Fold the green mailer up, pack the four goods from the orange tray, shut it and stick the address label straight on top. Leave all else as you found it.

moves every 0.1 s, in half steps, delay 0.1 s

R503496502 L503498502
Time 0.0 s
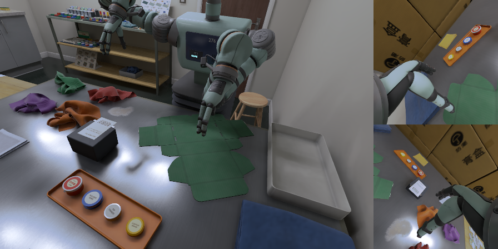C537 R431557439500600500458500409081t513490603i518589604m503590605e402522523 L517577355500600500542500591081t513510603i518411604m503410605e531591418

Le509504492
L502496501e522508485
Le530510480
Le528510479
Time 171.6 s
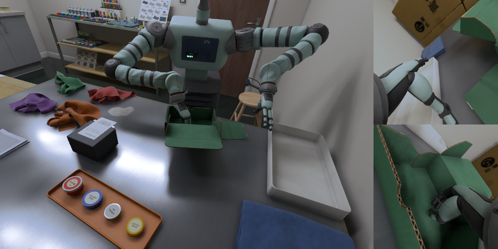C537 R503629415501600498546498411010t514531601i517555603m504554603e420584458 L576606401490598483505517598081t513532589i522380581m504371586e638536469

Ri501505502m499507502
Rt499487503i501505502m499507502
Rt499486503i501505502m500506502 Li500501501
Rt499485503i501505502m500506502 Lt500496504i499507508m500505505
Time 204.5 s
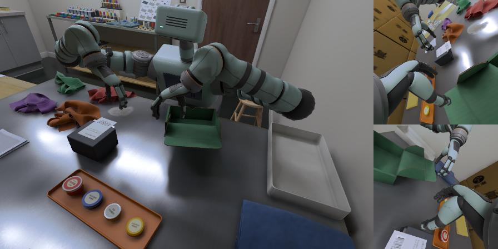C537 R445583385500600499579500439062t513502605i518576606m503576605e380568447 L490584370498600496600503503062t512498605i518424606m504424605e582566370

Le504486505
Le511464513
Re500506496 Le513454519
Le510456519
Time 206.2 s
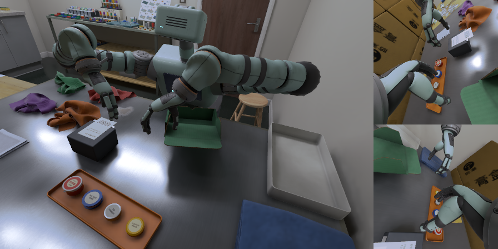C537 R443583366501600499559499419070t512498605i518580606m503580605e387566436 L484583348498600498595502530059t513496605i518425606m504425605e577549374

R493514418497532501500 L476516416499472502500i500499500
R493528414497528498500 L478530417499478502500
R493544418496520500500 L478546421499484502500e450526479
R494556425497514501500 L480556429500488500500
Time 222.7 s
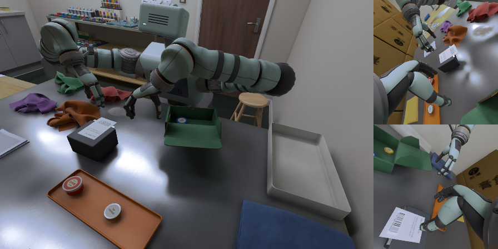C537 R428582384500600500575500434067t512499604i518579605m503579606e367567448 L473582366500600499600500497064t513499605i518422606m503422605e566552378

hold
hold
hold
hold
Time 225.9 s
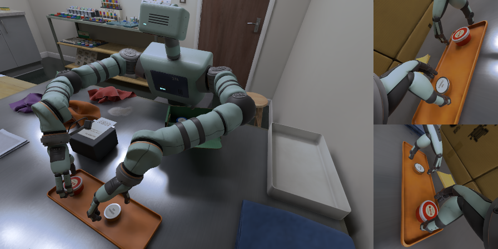C537 R423624333501600498532498405066t512500604i518579605m503579606e387587424 L457626316498600498583502556061t513498605i518424606m503424605e541572367

R502514505 L500510504e491510500
Le493506501
hold
hold
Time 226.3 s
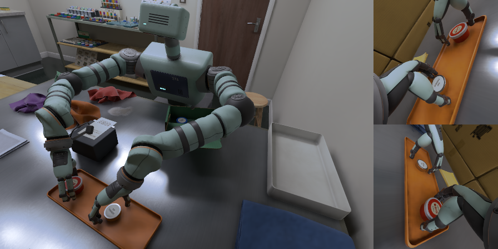C537 R423626333500600498532498405066t512500604i518579605m503579606e386589424 L457627317498600498583502556061t513498605i518424606m503424605e541573367

Rt500505500i500496500m500496500 Lt500496500i500503500m500505500
Rm500495500 Li500504500
Rt500505500i500495500 Lt500496500m500505500
R501496503t500505500i500495500m500495500 Lt500496500i500504500m500505500
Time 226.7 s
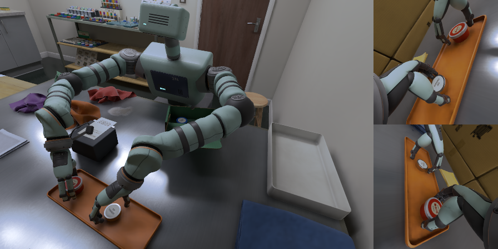C537 R423626333501600498532498405058t512505604i518575605m503575606e386589424 L457627317498600498583502556054t513494605i518427606m503429605e541573367

Rt500505500i500495500m500495500 Lt500496500i500504500m500505500
Rt500505500i500495500m500495500 Lt500496500i500504500m500505500
Rt500504500i500495500m500495500 Lt500496500i500504500m500505500
Rt500504500i500495500m500495500 Lt500496500i500505500m500505500
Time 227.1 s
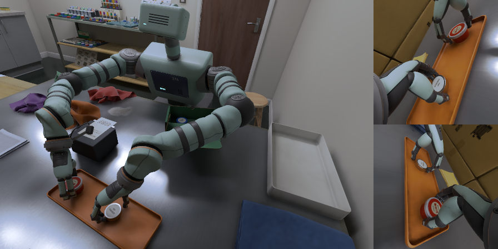C537 R423626333501600498532498405047t512510604i518569605m503569606e387589424 L457627317498600498583502556045t513490605i518432606m503434605e541573367

Rt500504500i500495500m500495500 Lt500496500i500505500m500505500
Rt500499500i500499500m500494500 Lt500496500i500505500m500505500
Rt500501500i500499500m500499500 Lt500501500i500506500m500500499
Rt501507499i500496499m500499499 Lt500497500i500502500m500501500
Rt501513499i500493499m500498499 Lt500491499i500504499m500502499
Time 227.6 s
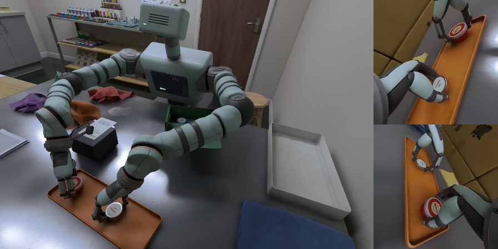C537 R423626333501600498532498405044t512509604i518567606m503565606e387589424 L457627317498600498583502556039t513489605i518437606m503438606e541573367

Rt501515498i500491499m500496499 Lt501486498i500506498m500504499
R501490503 L501490503t501489499i500505499m500503499
R501474503t501514498i499490499m501494499 L501474503t501489499i500507499m500505499
R500450504 L502452505
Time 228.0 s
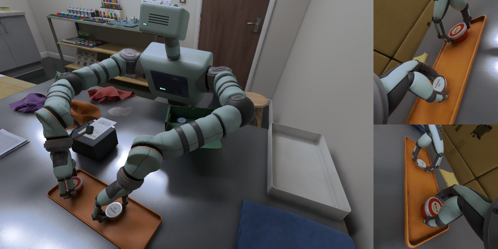C537 R423625333501600498532498405041t513512604i518566605m503565605e387587424 L457626316498600498583502556038t513488605i518437605m503438605e541572367

R501420507500498500500 L502424508
R503402515 L504404514
R505402535500498500500 L510406531500504500500t500488498i499507499
R507410557500496500500 L515414547500506500500e523454513
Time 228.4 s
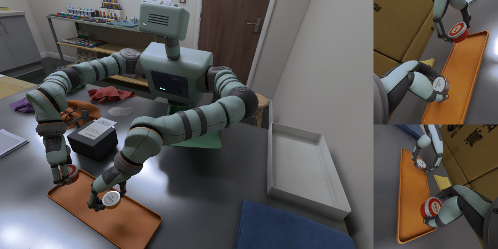C537 R423610334501600498532498405041t513512604i518566605m504565605e386580424 L457612318498600498583503556038t513488605i518437605m503438605e542566368

R508420571500494500500e468456532 L519420561502506501500t501486498i499508499
R509426578500492500500 L521426569500506500500t501485498i500509499m501505499
R511432582503488499500 L522430572500508500500
R512442585503484499500 L523438573503514499500i500509498
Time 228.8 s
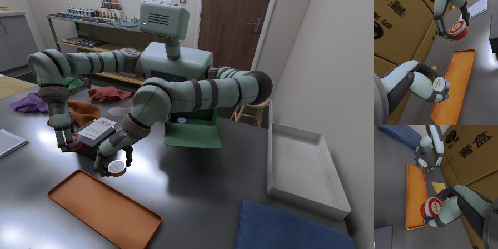C537 R425590351501600497537497407041t513512604i518566605m504565605e377568434 L462593332498600498586503551037t513487605i518437606m503438605e553553373

R512456589503474499500 L525448578502522497500
R511472591504466500500 L526462581501528498500
R508486587504464500500 L524478576501534498500
R509494581502462501500 L522488567504536497500
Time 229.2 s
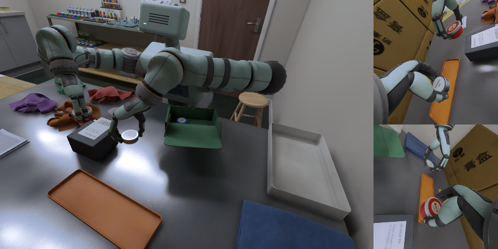C537 R427583370501600498556498417041t513512604i518566605m504565605e370566444 L467583349498600498594503535037t513487605i518437605m504438605e561550376

R510498579502462501500 L519496564504536497500
R508498567504468500500 L519498564501536498500
R505498535504482500500 L519498564501536498500
R503498511503494499500 L519498552503532499500
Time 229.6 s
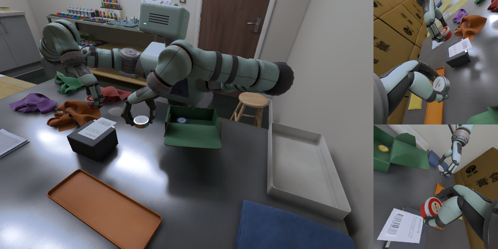C537 R428582385500600499574499433041t513512604i518566605m504565605e366567449 L471582363499600499600501509037t513487605i518437605m504438605e566552378

L510498526503518499500
hold
hold
hold
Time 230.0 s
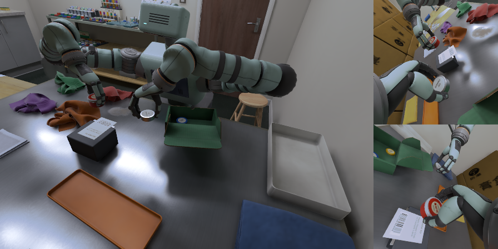C537 R428582385500600500575500434041t513512604i518566605m504565605e366567449 L473582367500600500600500497037t513487605i518437605m504438605e567552378

hold
L501498503
Rt500514498 L501498503 B494501506
B482502520
B468504535
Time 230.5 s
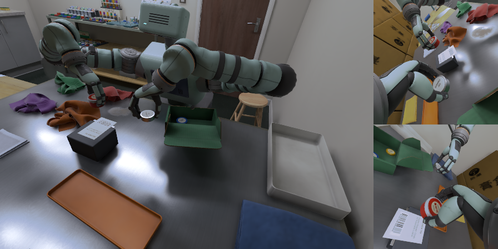C537 R430583385501600501576500435041t513512604i518565605m504565605e369567449 L475583368500600501600500499037t513487605i518437605m504438605e572552383

B457505547
B448506556
B443506561
B444506561
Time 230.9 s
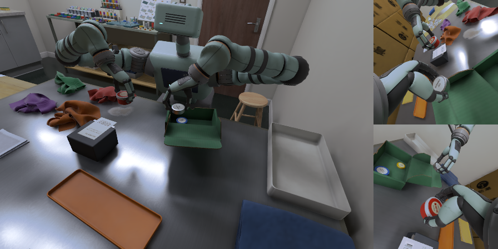C537 R454582394500600500584500445041t512512604i518565605m504565605e382567448 L500582383500600500599500512037t513487605i518437605m504438605e592552406

B448505557
B456505549
B467504537
B481502521
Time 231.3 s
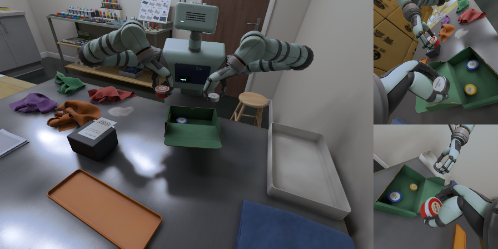C537 R485582410500600500593500462041t512512604i518565605m504565605e405568450 L532582408499600500595501530037t513487605i518437605m504438605e618553450

hold
Lt502485497i499509498m500506498
hold
hold
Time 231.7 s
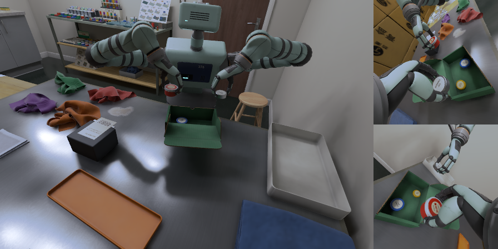C537 R487583411500600501593500464041t512512604i518565605m504565605e406568450 L535583410500600501595500532037t513487605i518437605m504438605e619553453

hold
hold
hold
hold
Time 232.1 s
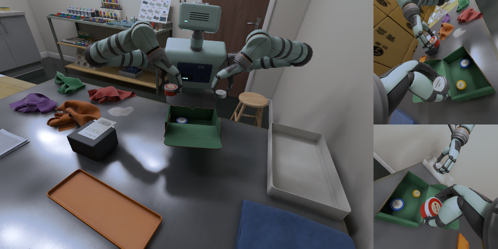C537 R488582412500600500593500464041t512512604i518565605m504565605e406567450 L535582411500600500595500532037t514487604i518437605m503439605e620552453

R515522497500484500500 L483522522500516500500
R533544498500470500500 L466544548500532500500
R539554497500466500500 L463552553500536500500
R539558497498466499500 L463558550500536500500
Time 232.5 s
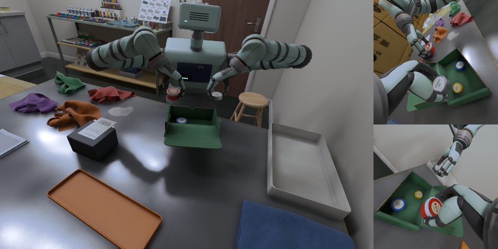C537 R492589411500600501598500478041t512512604i518565605m504565605e411574445 L530589417500600500598500517037t514487604i518437605m503439605e618556450

R533568498499472497500 L466570540501528503500
R526580499499480497500 L472582530500520504500
R516590500499490497500 L483592518t500486498e496550482
R508590502499498497500 L494594506e496546486
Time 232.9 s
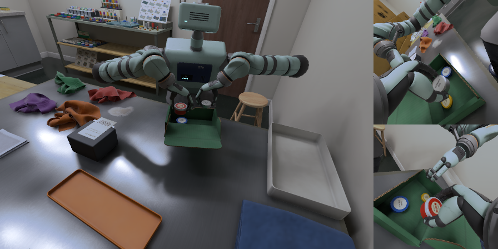C537 R499607410502600500600498497041t512512604i518565605m504565605e415587442 L523607424498600500600502498037t514487604i518437605m503439605e616566445

R503576504 L498582503
R498560503 L501566503
R499542502 L501546503
R501528503 L499530502
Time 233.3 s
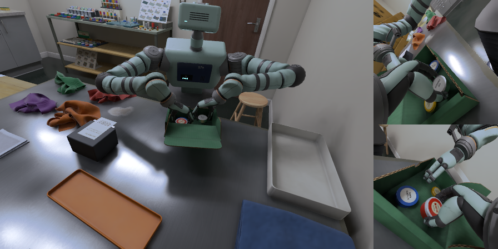C537 R499623410503600500600498497041t512512604i518565605m504565605e414596444 L523624425498600500600502498037t514488604i518437605m503439605e616574443

R501514503 L499514502
L501502503
hold
hold
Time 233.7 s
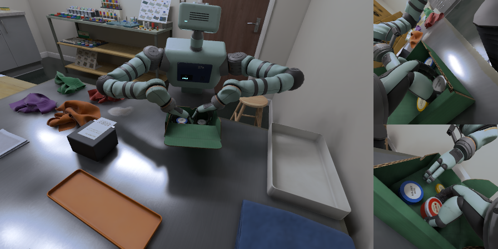C537 R499626410503600500600497497041t512512604i518565605m504565605e414598444 L523628425498600500600502498037t514488604i518437605m503439605e616575443

Rt501511499i500493499m500496499 Lt500489498i500506499m500504499
Rt500504500i500498500m500499500 Lt500496500i500502500m500501500
Rt500499500i500501500m500501500 Lt500501500i500499500m500499500
Rt500499500 Lt500501500i500499500
Rt500498500i500502500m500502500 Lt500502500i500498500m500498500
Rt500498500i500502500m500503500 Lt500502500i500498500m500497500
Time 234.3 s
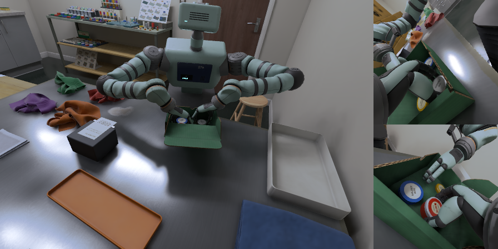C537 R499626410502600500600498497045t512509604i518568606m503567606e414598444 L523628425498600500600502498042t514490604i518435605m503437605e616575443

Rt500495500i500506500m500507500 Lt500505500i500494500m500492500
Rt500490500i500511500m500511500 Lt500510500i500489500m500487500
Rt500492500 Lt499508500i500489500
Lt499505500
Ri499501500 Lm500497500
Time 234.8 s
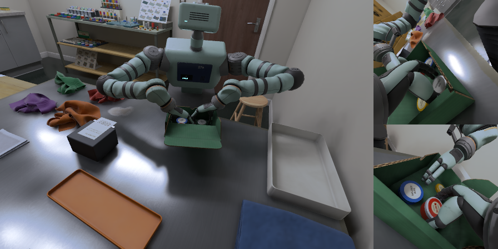C537 R499626410502600500600498497064t512501605i518578606m503577606e414598444 L523628425498600500600502498061t513498605i518425605m503425605e616575443

hold
hold
hold
R499492502 L499490502
R499460502 L499458502
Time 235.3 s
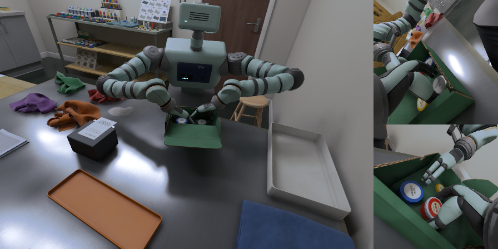C537 R499626410502600500600498497065t512500605i517578606m503578606e414597444 L523627425498600500600502498064t513499605i518423605m503423605e616575443

R501426503 L501424503
R500412504 L503408502
R495410504500504500500 L506408497500496500500
R484414505500514500500 L514414483500486500500
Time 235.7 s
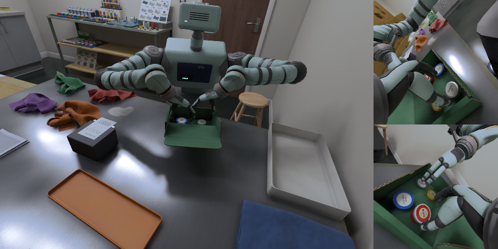C537 R499608410502600500600498496065t512500605i517578606m503578606e414586443 L524609424498600500600502499064t513499605i518423605m503423605e617566445

R474418506499522502500 L523418472501478498500e508458518
R467422509501526503500 L530422467501474498500e507456520
R465426510502528501500 L534424464501472498500
R465430510501530503500 L536426461499470497500
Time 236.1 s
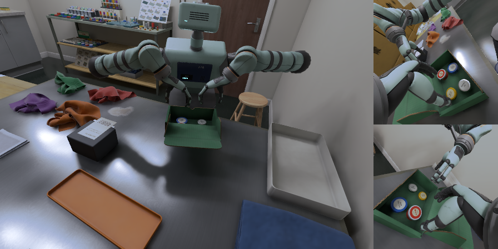C537 R492591411501600500597499477065t512500605i517578606m503578606e409574447 L530592417499600500598501518064t513499605i518423605m503423605e619556451

R466436508501528503500 L532432463499472497500
R478458506500518500500 L519458479500482500500
L506486494500494500500
L502496501
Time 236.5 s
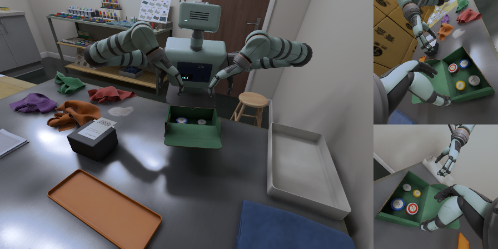C537 R487583413501600500593499463065t512500605i517578606m503578606e406567451 L535583411500600501595500532064t513499605i518423605m503423605e620553453

hold
hold
hold
hold
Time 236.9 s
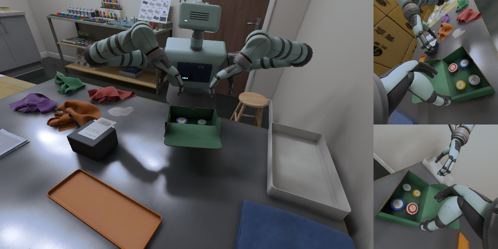C537 R487583412500600500593500463065t512500605i517578606m503578606e406567451 L535583411500600500595500532064t513499605i518423605m503423605e620553453

R501498503 L498498503
hold
hold
hold
R507498479503514504500t500494500i500506500m500506500 L518522513497510510500t500505500i500494500m500494500
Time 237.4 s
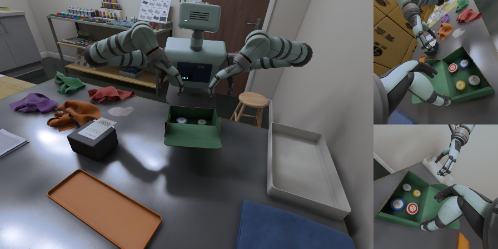C537 R487583412500600500593500464065t512500605i517578606m503578606e406567451 L535583411500600500595500532064t513499605i518423605m503423605e620553453

R517498454506530506500t500489499i500508500m500511500 L538548522496522519500t500508499i499493500m500491500
R524498445506536506500i500509499 L548558525497526521500t500507500i500493500
R524498445503536506500i500506499 L546558524496526523500i500496500
R520500447503534506500 L542558524497526521500
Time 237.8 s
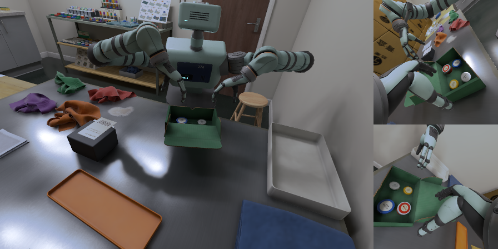C537 R491583401496600505581506442081t512490603i517588605m503589606e414564445 L543595416484599498598516514080t512507604i518414605m503414605e631564461

R519500446504534505500 L537558523497526521500
R517498445504536505500 L529568518497520517500e520536521
R518498444504536505500 L520576514499514511500e509530508
R520500445503536504500 L509558508e502528497
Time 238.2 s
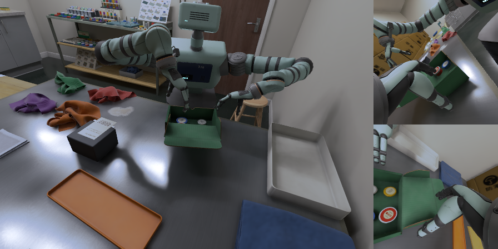C537 R495584390494599510565511425081t512489603i517588605m503589606e421561441 L549608420472596500596528500081t513507604i518414605m503414605e636570467

R520500445502536505500 L503532504e500518496
R518500444503536506500 L499520502e496512491
R515502440504534505500 L499516502
R510516425501522503500 L499516502
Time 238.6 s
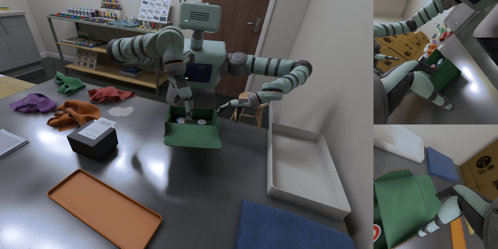C537 R500584376494598516540518410081t512489603i517588605m503589606e439557436 L550616420470595500595530498081t513507604i518414605m503411604e638574468

R501532416499512502500 Lm501503502
R496554429 Lm501505503
R496568454 Lm501506503
R495568488 Lm500507503
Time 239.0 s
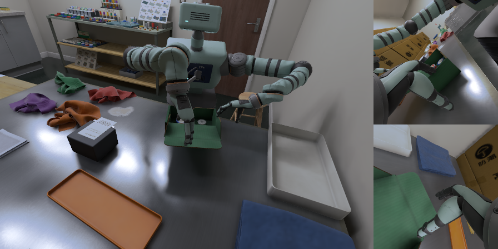C537 R501595361494598517535518408081t512489603i517588605m503589606e452564432 L551616420468595500595532498081t513507604i518414605m504410603e638574468

R497556514 Lm500508503
R497530517 Lm500508504
Lm500509504
hold
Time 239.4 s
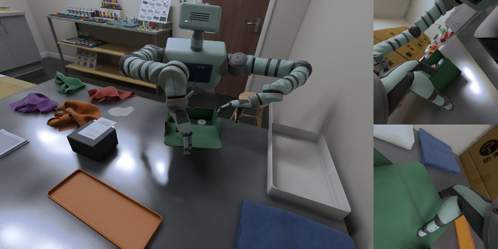C537 R501603363494598516535517408081t512489603i517588605m503589606e447568432 L550616420468595500595532498081t513507604i518414605m503411605e638574468

Lm500509503
R497498501
Lm500510503
R496498500 Lm500510503
R494498499 Lm500511502
hold
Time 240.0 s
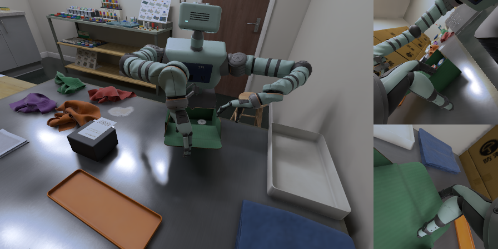C537 R501604363494598516535517408081t512489603i517588605m503589606e447569432 L550616420467595499595533498081t513507604i518414605m503412605e638574468

Lm500511502
Lm500511502
L496512503m500512502
R500496509
R500490528
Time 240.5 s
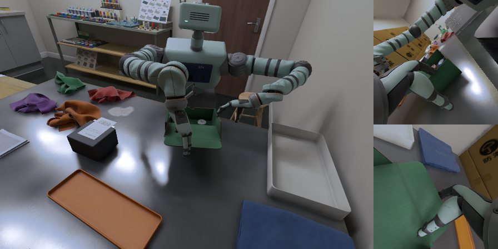C537 R500604363494598516535518408081t512489603i517588605m503589606e446569432 L550616420467595500595533498081t513507604i518414605m503413605e638574468

R498480536
R498468531 Lm500512503
R501460526
R504456525i503495502 Lm499510502
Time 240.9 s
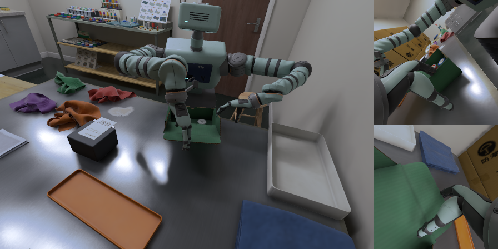C537 R500598368494599516534517408081t512489603i515593602m503589606e442565433 L550616420468595500595532498081t513507604i518414605m504414605e638574468

R502456529
R502454533i504494503
R501448544502494501500i504493503
R495438557502486501500i504493503e476464519
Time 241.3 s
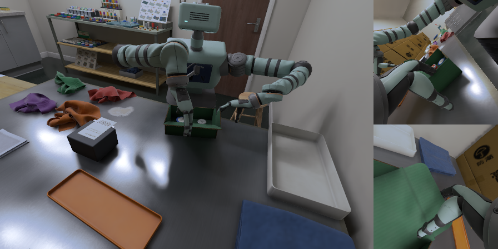C537 R501588374494599516535517408081t512489603i516592603m503589606e439558436 L550616420468595500595532498081t513507604i518414605m504414605e638574468

R489436569500478500500i503493502
R482440577500470500500i502495502
R479448582500464500500
R480456585501464498500
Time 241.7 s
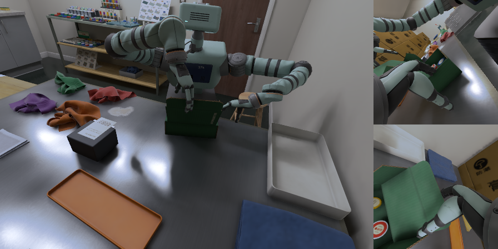C537 R498575390492599513551515415081t512489603i520585605m503589606e429552441 L550616420468595500595532498081t513507604i518414605m503413605e638574468

R479464587501464498500i499500500
R480474585501464498500i499501500 Lm500511502
R482484581501464498500i498502499
R483496580501462498500i499502499
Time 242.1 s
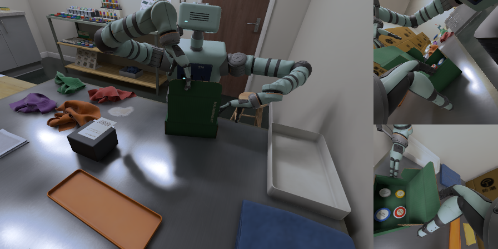C537 R494569406490599510570514430081t512489603i519586605m503589606e421551446 L550616420468595500595532498081t513507604i518414605m503413605e638574468

R484508578501462498500i499503499
R486518577501464498500i499504499
R489528576501464498500i499505498
R491538573501464498500i500503499
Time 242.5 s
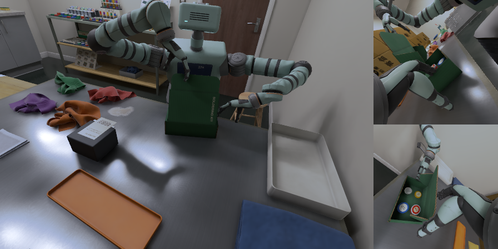C537 R491571426489599505588512455081t512489603i517588605m503589606e409555452 L550616420468595500595532498081t513507604i518414605m504413605e638574468

R493548565502464497500
R494558559502462497500i501503499 Lm500512502
R494566552502462497500
R496572544501464498500i501500500
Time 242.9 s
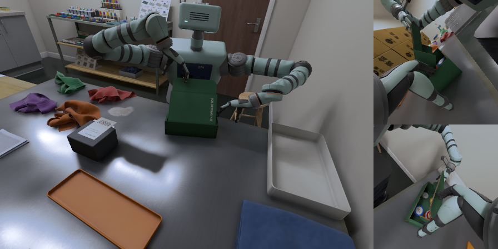C537 R489581438489599501597511477081t512489603i517591604m503589606e404561454 L550616420468595500595532498081t513507604i518414605m504413605e638574468

R497576535501466498500
R498576524501470498500i501498501
R498568515503478499500
R499556511i501498501
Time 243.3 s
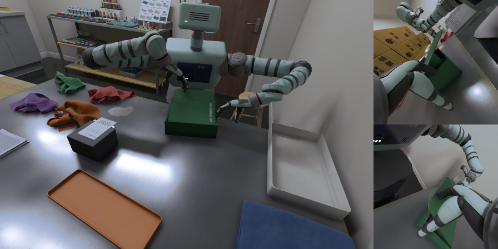C537 R489600446491600499599509505081t512489603i518591604m503589606e401576454 L550616420468595500595532498081t513507604i518414605m504414605e638574468

R508546509500502500500i500499500
R526540510499514502500m500501499
R543534508500518504500 Lm499511502
R554526503501512503500
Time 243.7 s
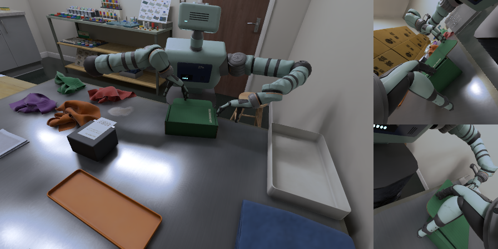C537 R493611448490600500600510501081t512489603i518587605m503588605e405580450 L550616420468595500595532498081t513507604i518414605m503414605e638574468

R558524496i500503499m500503500
R558526491m500505500
R552526493e556530465 Lm500511502
R545526498m499506500
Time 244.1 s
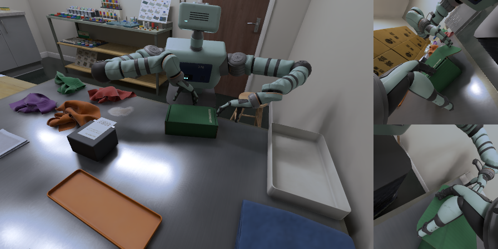C537 R505616448490599500599510498081t512489603i518588605m505587605e417585441 L550616420468595500595532498081t513507604i518414605m503414605e638574468

R531528502m498506500
R514532503 Lm500511502
R503530504m497504500
hold
